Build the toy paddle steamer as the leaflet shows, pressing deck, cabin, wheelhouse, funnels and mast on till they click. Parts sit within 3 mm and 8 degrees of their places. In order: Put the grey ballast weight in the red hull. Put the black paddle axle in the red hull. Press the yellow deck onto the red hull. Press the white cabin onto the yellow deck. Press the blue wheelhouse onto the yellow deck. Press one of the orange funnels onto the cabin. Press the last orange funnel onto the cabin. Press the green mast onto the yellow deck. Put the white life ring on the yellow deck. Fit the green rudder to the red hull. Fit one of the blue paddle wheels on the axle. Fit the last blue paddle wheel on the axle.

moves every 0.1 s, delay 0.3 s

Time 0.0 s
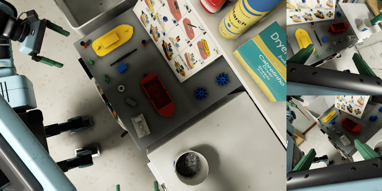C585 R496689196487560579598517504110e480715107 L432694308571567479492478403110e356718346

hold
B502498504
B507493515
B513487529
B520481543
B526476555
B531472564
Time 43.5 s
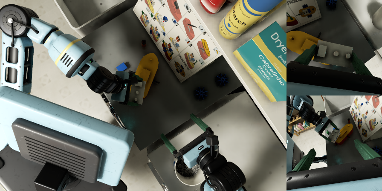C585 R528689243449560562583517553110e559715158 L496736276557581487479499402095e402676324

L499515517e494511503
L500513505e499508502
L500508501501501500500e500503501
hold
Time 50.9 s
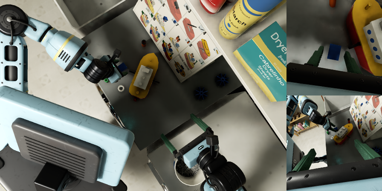C585 R528690243449560562583517553110e559715158 L476760305536590525557500418059e393684327

hold
L500500500500500500462
hold
hold
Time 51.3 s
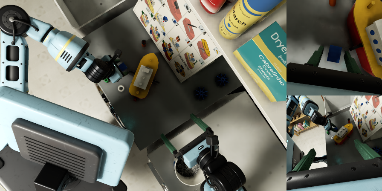C585 R528689243449560562583517553110e559714158 L477762305536590525557500418059e394685328

hold
hold
hold
hold
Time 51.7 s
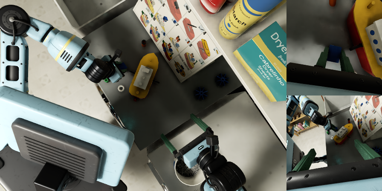C585 R528689243449560562583517553110e559714158 L477762305536590525557500418031e394685328

hold
L500491500
L500480500500501500500
L500471499500506500500
L501466498500511500500
L502466498500515500500e483485496
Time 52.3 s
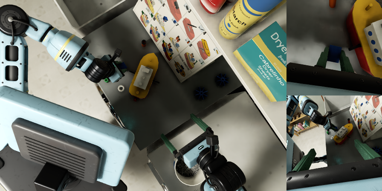C585 R528689243449560562583517553110e559715158 L477759305536590525557500418031e393684328

L503469498499517499500e484486495
L505471498499517499500e487490496
L507474498500517500500
L511477497500518500500
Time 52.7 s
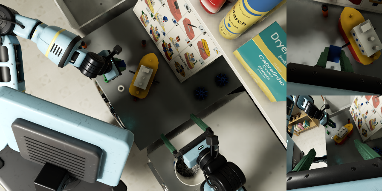C585 R528689243449560562583517553110e559715158 L477745305540590518541500409031e387679326

L515480496500518500500
L519485495500518500500
L522489495500518500500
L525494495500517499500
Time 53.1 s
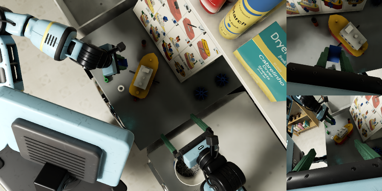C585 R528689243449560562583517553110e559715158 L481734303543590507516500401031e384675325

L526497495500517499500
L528501494501518500500
L529504494501517500500e531503498
L527509495500515500500e529506498
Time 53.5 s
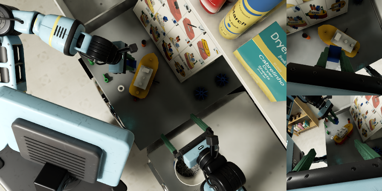C585 R528689243449560562583517553110e559714158 L491730301543590495489499401031e391675325

L523514496500512499500e524510499
L514516498500507499500e514509500
L504513499
L499507500
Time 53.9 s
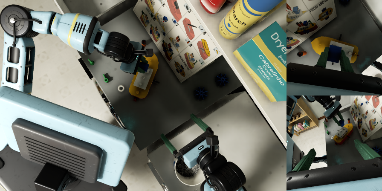C585 R528689243449560562583517553110e559714158 L503733298540590485465500406031e403677325

L499503500
hold
hold
hold
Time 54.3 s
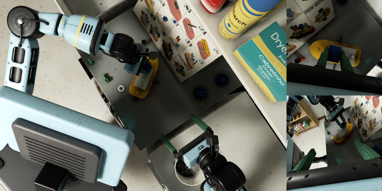C585 R528689243449560562583517553110e559715158 L505737298541590483462500408031e407680325

L500502499
L500504499
L500506499
L500506500
L499506500
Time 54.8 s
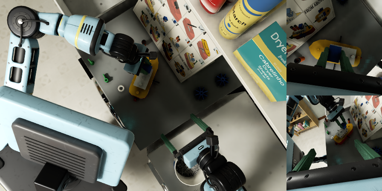C585 R528689243449560562583517553110e559715158 L505738298541590483462500408031e407680325

L499507500
L500508500
L501505501
hold
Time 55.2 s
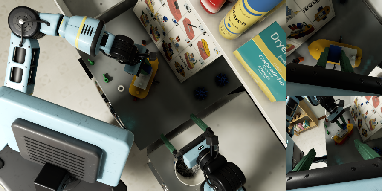C585 R528689243449560562583517553110e559715158 L505740297541590483462500408031e407681325

hold
hold
L500500500
hold
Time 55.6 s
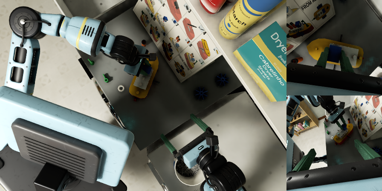C585 R528689243449560562583517553110e559715158 L505742297541590483462500408031e407682325

hold
hold
L500500500500500500515
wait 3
L500498501
L497491502
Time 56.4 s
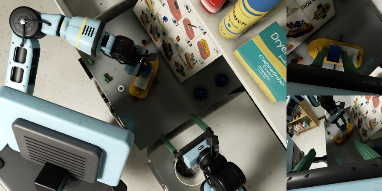C585 R528689243449560562583517553110e559715158 L505742297540590483462500408046e407682325

L494482503500499500500
L490474507500497499500
L487471515500494498500
L485477528499490496500
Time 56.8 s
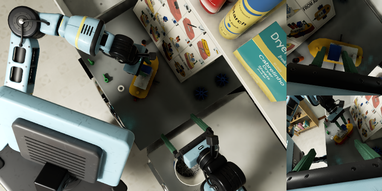C585 R528689243449560562583517553110e559715158 L504739298540590483462500408046e407681325

L485485537498486494500
L486493540498484494500e469502502
L489500538499484494500
L491508536499484494500
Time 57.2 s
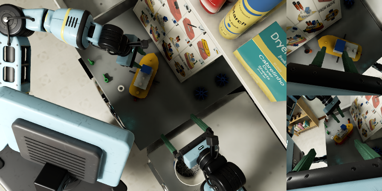C585 R528689243449560562583517553110e559715158 L498728307546588488473501404046e397678326

L493516533499484494500
L497526527500484494500
L500533519501485494500
L503533511501487495500
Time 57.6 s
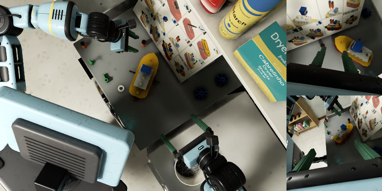C585 R528689243449560562583517553110e559715158 L494729323556583498497500400046e386681327

L504528505501490496500e503509502
L503521501501494497500e505504501
L501513501500497498500
L501506500
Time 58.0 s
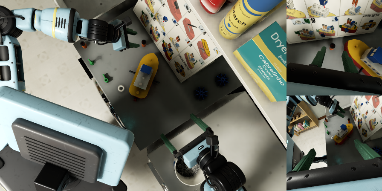C585 R528689243449560562583517553110e559715158 L494743331561578511518500402046e383687328

hold
hold
L504506502
L509512503
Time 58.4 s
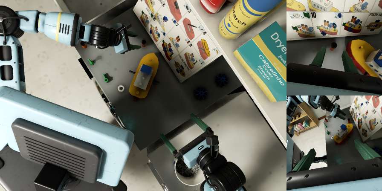C585 R528689243449560562583517553110e559714158 L495748331563576514522499403046e384689328

L512517504
L513519504
L512518503501499500500
L509515503
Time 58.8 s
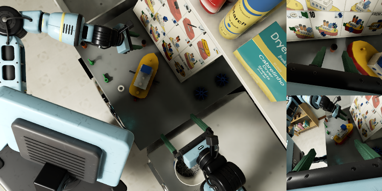C585 R528689243449560562583517553110e559714158 L497751332563577514522499403046e386690328

L507512502
L504508501500500500500
L502503500
hold
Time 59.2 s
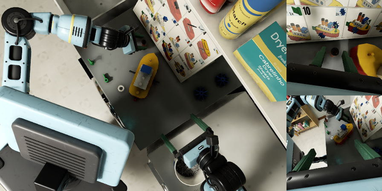C585 R528689243449560562583517553110e559714158 L502759333563576515523500403046e393693329

L500500500
L500500500500500500463
hold
hold
hold
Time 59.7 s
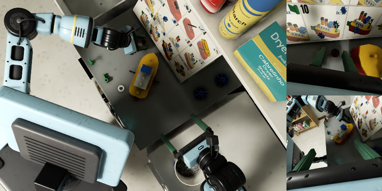C585 R528689243449560562583517553110e559714158 L503760333563576515523500403046e394694329

hold
hold
hold
hold
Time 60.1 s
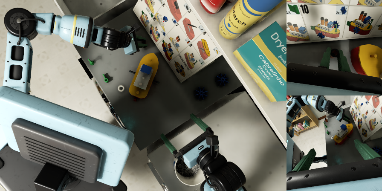C585 R528689243449560562583517553110e559714158 L503760333563577515523500403020e394694329

L500491500
L500480500e499487499
L500468500500501500500
L501461499
L500455499
L500451497500502500500
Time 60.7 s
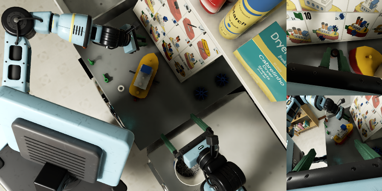C585 R528689243449560562583517553110e559714158 L503754333563576515523500403020e394692329

L500452489e496478495
L499455479500502500500
L498465466500502501500
L497476457500503501500
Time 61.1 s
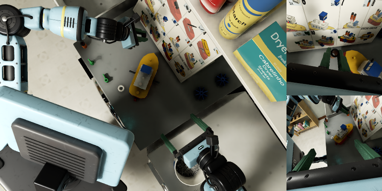C585 R528689243449560562583517553110e559714158 L503734332563576513521500402020e391685328

L497488452
L497495449499502500500e505487496
L496500448499502500500e510487495
L496504449500503500500e513489495
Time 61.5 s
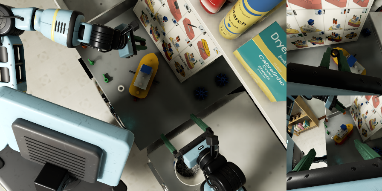C585 R528689243449560562583517553110e559715158 L502721317563577512518501402020e390676325

L497510451e518492496
L497518456500502500500e521497497
L498524470e518505500
L498528485e513511502
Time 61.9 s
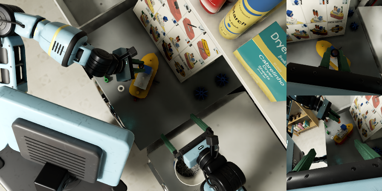C585 R528690243449560562583517553110e559715158 L500721294564577510514501401020e394671323

L499524494499501500500e508510502
L500517498
L500509500
hold
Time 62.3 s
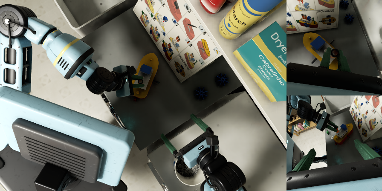C585 R528690243449560562583517553110e559715158 L499732283564577509513500401020e402672323

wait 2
L499502500
L499504500501499500500
L499506500
L500506500
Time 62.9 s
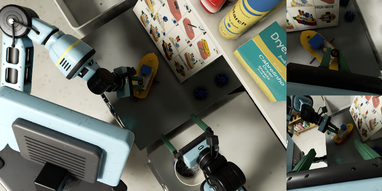C585 R528689243449560562583517553110e559715158 L499735283564577508512500401020e403674324

L500506501
L500506500
L500506500
L500506500
